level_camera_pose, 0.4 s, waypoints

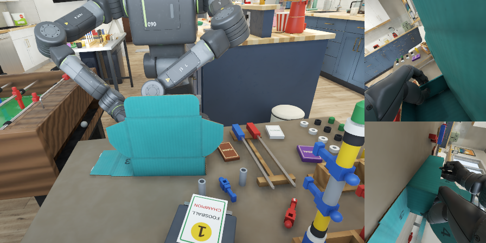R -166 400 541, -3 47 -88, 100 -1 -4, 0, tips 16 43 123, 27 54 126, 4 35 115, -10 43 56, -22 41 51. L 40 394 545, 19 95 -24, -97 21 7, 4, tips 16 -41 122, 23 -61 125, 6 -60 125, -10 -43 56, -22 -42 51. Base. Camera 450, -3 48 87, 100 5 0
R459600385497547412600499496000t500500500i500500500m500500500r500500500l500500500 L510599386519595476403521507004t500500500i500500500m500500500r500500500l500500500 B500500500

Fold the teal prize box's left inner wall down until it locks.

R458603386497548412600500496000t504531483i491480490m501503502l501499501 L510602386526593475404528504000t500490496i499508497m500506497l501501500
